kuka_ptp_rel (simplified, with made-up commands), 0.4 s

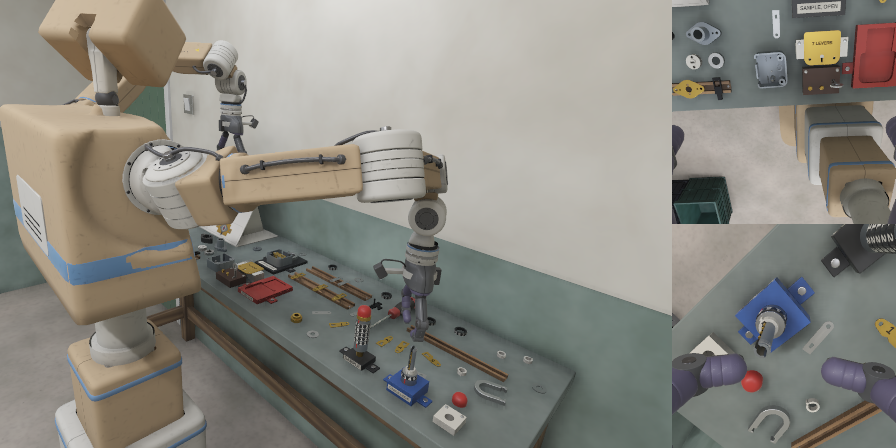R joints 116 57 -126 89 -79 14 71, 375 -479 130, -4 -3 -100, 67 74 -5, 43, tips 0 -30 130, 0 30 131. L joints 136 17 -115 87 -84 43 -118, 399 204 327, 0 0 -100, 0 -100 0, 126, tips 0 75 146, 0 -74 147. Torso joints 550. Base. Camera -239 -833 569, 69 65 -32, 70 -71 7

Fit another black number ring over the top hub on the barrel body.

R: PTP_REL {A1 -0.59, A2 -14.01, A3 1.25, A4 3.86, A5 5.83, A6 2.82, A7 12.40}
R: GRIP(42.2)
L: PTP_REL {A1 -0.06, A2 -0.04, A3 0.11, A4 0.14, A5 0.06, A6 -0.09, A7 0.25}
